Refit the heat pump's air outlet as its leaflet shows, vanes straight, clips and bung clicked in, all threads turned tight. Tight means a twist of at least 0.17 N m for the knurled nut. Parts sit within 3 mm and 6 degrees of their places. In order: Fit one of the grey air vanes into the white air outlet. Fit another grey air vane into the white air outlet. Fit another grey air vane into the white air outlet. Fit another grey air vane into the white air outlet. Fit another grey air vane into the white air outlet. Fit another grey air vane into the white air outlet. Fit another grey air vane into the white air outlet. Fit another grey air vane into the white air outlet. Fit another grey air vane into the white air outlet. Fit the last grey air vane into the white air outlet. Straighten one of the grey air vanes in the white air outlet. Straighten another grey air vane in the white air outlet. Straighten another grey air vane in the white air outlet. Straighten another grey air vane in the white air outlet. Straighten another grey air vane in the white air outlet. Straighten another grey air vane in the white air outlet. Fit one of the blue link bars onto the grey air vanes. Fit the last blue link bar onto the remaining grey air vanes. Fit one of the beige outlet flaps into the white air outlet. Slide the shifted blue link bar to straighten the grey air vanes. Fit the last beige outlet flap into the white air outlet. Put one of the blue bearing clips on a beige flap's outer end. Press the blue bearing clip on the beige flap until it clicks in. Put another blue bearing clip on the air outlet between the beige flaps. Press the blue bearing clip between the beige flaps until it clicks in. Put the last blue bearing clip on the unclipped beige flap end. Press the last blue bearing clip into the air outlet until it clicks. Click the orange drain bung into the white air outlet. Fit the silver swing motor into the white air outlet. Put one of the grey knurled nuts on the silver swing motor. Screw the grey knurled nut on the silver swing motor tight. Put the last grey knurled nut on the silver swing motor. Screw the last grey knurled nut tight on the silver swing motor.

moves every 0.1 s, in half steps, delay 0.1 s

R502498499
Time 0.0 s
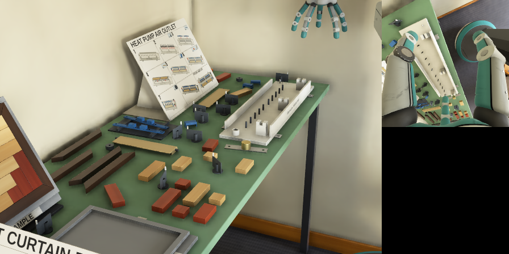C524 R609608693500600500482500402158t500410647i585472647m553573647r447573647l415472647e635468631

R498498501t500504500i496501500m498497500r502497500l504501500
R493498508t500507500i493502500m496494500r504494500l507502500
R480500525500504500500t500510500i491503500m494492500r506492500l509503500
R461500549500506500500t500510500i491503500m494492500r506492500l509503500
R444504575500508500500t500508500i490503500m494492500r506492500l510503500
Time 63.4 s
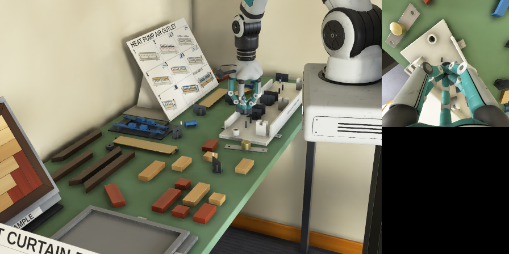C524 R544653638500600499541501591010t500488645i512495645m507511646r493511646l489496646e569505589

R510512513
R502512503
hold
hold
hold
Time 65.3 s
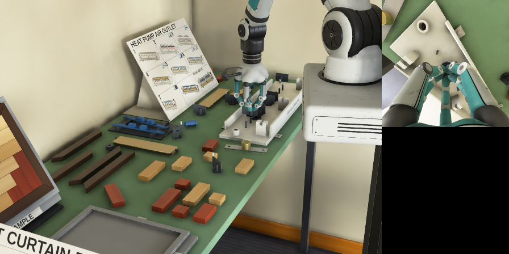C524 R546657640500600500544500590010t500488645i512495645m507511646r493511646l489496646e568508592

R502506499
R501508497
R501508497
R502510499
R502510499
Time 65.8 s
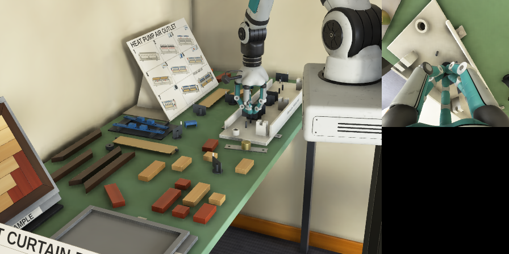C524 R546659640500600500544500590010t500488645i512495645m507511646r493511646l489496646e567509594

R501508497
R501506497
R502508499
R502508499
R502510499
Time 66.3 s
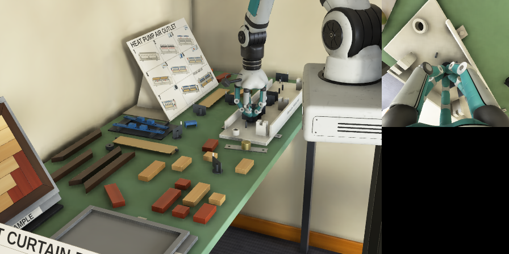C524 R546662640500600500544500590010t500488645i512495645m507511646r493511646l489496646e567511595

R501508497
Rl502502498
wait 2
Ri499501499m500499499r500498499
Rt500493501i506499501m504504501r496504501l494499501
R501498497t500483501i516496501m510513501r490512501l484496501
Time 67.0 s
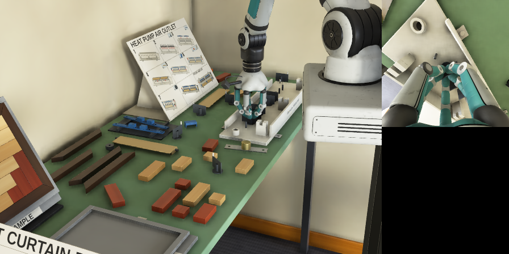C524 R546663640500600500544500590010t500488645i512495645m507511645r493511645l489496645e566511596

R502496499t500479501i521494501m512516501r487516501l479494501
R502488499t500484501i517495501m510514501l482495501
R502478499t500492500
R501462497
R498454492m501501500
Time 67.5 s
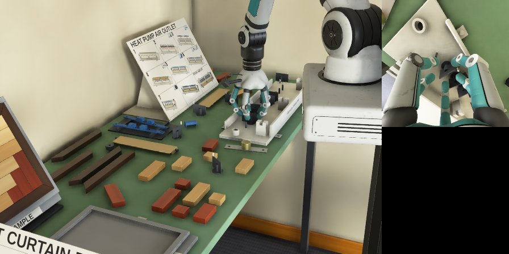C524 R546661640500600500544500590051t500466647i532489646m520527647r480527646l468490647e567510594

R489464472501506502500
R479484447500514500500
R467494417500522500500
R457498391500526500500
R451498376500530500500
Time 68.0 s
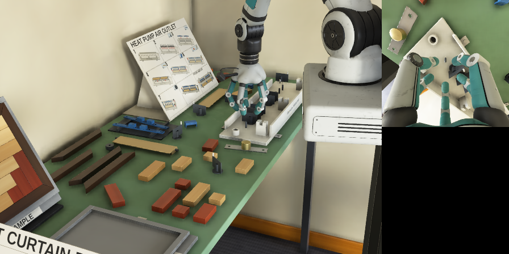C524 R541654627500600500554500584053t500465646i533489647m520528647r480528647l466490647e565502582

R452498373498532501500
R452498373498532501500
R449500373498532501500
R449500373500532500500
R450500374498532501500
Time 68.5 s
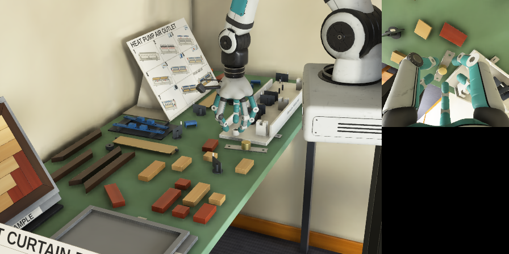C524 R527654593501600501576499565053t500465646i533489647m520528647r480528647l466490647e556497566

R451498381499530503500
R457500391498528501500
R470506418498520501500
R480514449498512501500
R492516477498506501500
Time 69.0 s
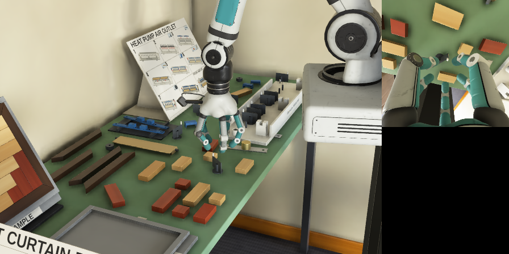C524 R516655566501600501589499546053t500465646i533489647m520528647r480528647l466490647e550497554

R497514495
R500508500
hold
hold
hold
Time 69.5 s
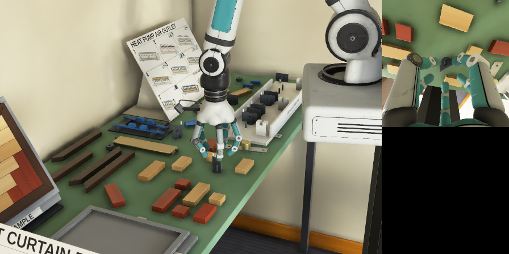C524 R515658563500600501590499544053t500465646i533489647m520528647r480528647l466490647e546499553

hold
hold
R504500503
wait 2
R501498502
hold
Rt500501500i499501500m499498500r501499500l502500500
R501502502500502500500t500505500i495502500m497495500r503496500l506501500
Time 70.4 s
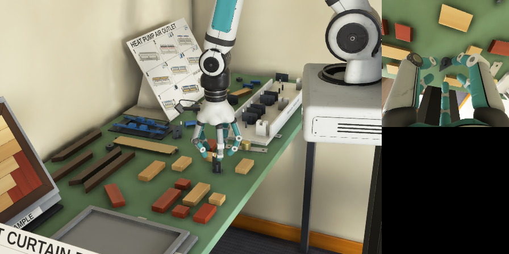C524 R515658564500600500590499544053t500465646i533489647m520528647r480528647l466490647e546499553

R501508502498504501500t500508500i492503500m495493500r505493500l509502500
R501514502t500510500i490503500m493491500r506491500l511503500
R501520502500502500500t500511500i489503500m493491500r507491500l511504500
R501522502t500511500i489504500m493490500r507490500l511504500
R502524499t500511500i488504500r507491500
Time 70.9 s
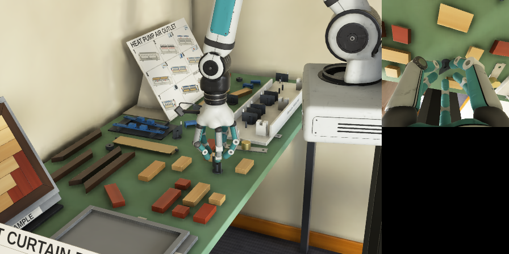C524 R514662564500600500591500541028t500478647i522493647m513518647r487518647l479493647e542502555

R502518499t500505500i494502499m496495499r504495499l506502499
R503512501t500504500i495502499m497496499r503496499l505502499
R501506502t500503498i495501497m496495497r503495497l506502497
Rt500506496i491503494m494491494r506491494l510504494
Rt500509494i487505491m491487491r509488491l514505491
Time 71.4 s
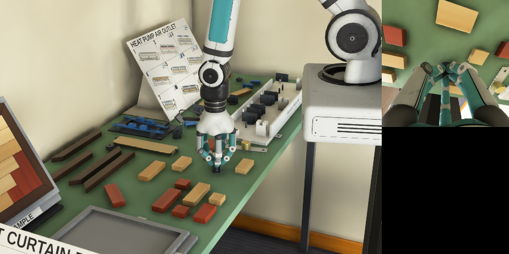C524 R514666564500600500591500541011t500487646i513495646m508512647r492511647l487495647e539505556

Rt500505497i491504495m494491494r506491494l509504494
Rt500499501i499501500m499498499r501498499l501502499
hold
hold
R504488503l502502499
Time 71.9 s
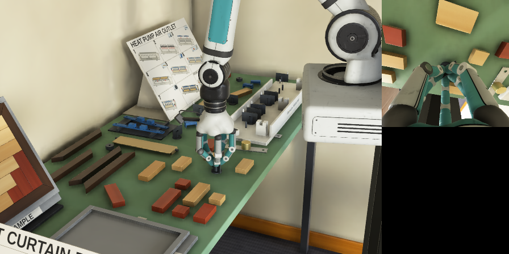C524 R514666564500600500591500541009t500487646i511495645m507510646r493510646l489495645e539505556

R505474509500498500500
R513452532500490500500
R524438560500482500500
R539448593498474501500
R549468619500466500500
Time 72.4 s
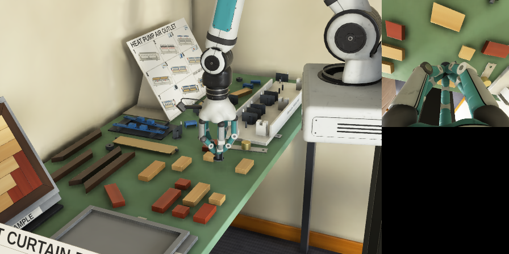C524 R517657570500600500588500548009t500487646i511495645m507510646r493510646l488495645e549498557

R552484633500462500500
R555494634502460499500
R555500634502460499500
R554500633502460499500
R551500627502462499500
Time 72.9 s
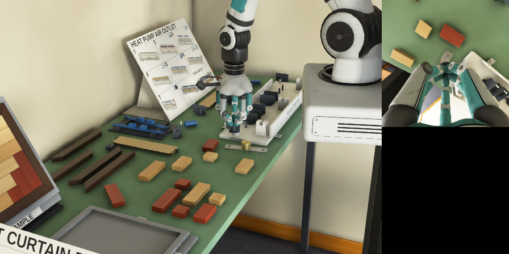C524 R532653608499600499564501577009t500487646i511495645m507510646r493510646l488495645e562499576

R547502616502466499500
R534506584502476499500
R520508551502484499500
R510512522
R503514505
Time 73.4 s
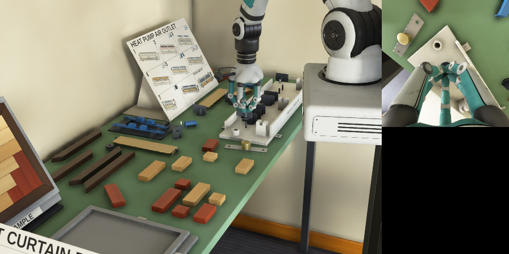C524 R541654631499600499544501590009t500487646i511495645m507510646r493510646l488495645e566504586

R499508498502500499500
R501502497
hold
hold
hold
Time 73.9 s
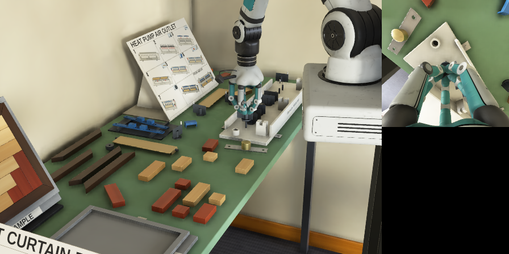C524 R541656631500600500544500590009t500487646i511495645m507510646r493510646l488495645e566505587

hold
hold
R499498498
hold
R501498497
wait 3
R502502499
R503504501502500499500
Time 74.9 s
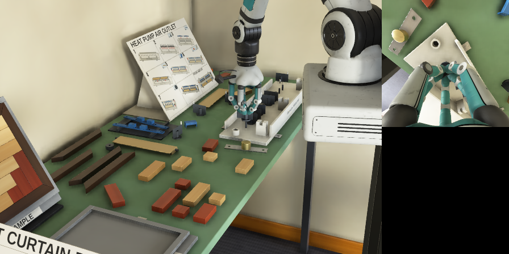C524 R541656631500600500544500590009t500487646i511495645m507510646r493510646l488495645e565504587

R503506501
R502506499502500499500
R502506499
R502508499
R502508499
